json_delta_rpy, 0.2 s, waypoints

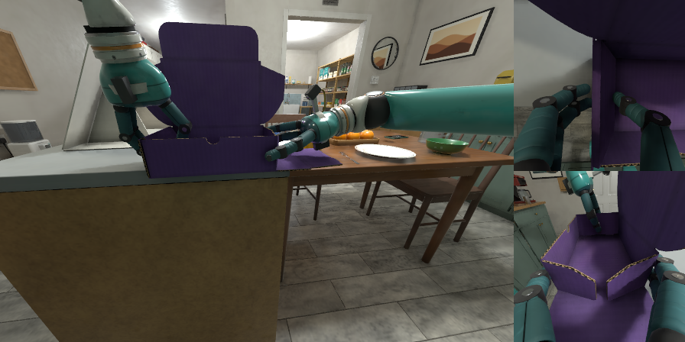R 536 -95 166, 4 96 -28, 100 -4 0, 126, tips 0 -74 145, 12 78 145, -12 76 146. L 543 104 164, 32 -7 -95, -6 -100 5, 29, tips 0 28 146, 12 -21 147, -12 -17 147. Base. Camera 194 -16 251, 91 -16 -38, -17 -98 0

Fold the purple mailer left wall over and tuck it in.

{"right": {"position": {"x": -0.4, "y": -1.3, "z": -0.3}, "rotation": {"roll": -0.2, "pitch": 0.5, "yaw": 0.1}, "grip": 0.94, "thumb": {"thumb_x": 0.0, "thumb_y": 7.6, "thumb_z": 2.6}, "index": {"index_x": 0.0, "index_y": -2.6, "index_z": 1.3}, "middle": {"middle_x": 0.0, "middle_y": -10.6, "middle_z": 3.6}}, "left": {"position": {"x": 0.3, "y": 2.0, "z": 0.0}, "rotation": {"roll": -0.1, "pitch": -0.1, "yaw": 0.0}, "grip": 0.00, "thumb": {"thumb_x": 0.0, "thumb_y": -27.3, "thumb_z": -11.1}, "index": {"index_x": 0.0, "index_y": 19.3, "index_z": -7.1}, "middle": {"middle_x": 0.0, "middle_y": 15.9, "middle_z": -7.1}}, "base": {"forward": -0.1, "left": -0.5, "turn_left": 0.0}}
